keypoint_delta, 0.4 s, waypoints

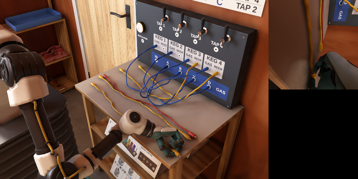R 134 751 619, 49 62 -62, 79 0 62, 3, tips 18 31 107, 19 57 108, 6 43 72, -10 40 64, -21 39 58. Base. Camera 754, -2 58 81, 100 4 0

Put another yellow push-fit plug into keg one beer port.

R501455510515500510506500507t501510495i503487493m500500496r500500496l500500496 B500500500
